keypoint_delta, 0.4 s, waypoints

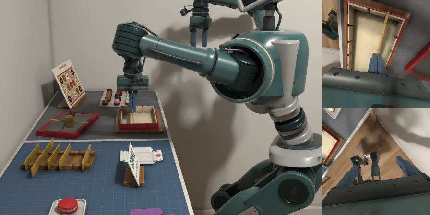R 160 219 1575, 0 100 0, 46 0 89, 110. L -96 415 1317, 0 100 -1, -100 0 -9, 1. Base. Camera 467, 1 30 96, 100 -2 0

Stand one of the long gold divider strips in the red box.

L500516500504500501495500500 B500500500
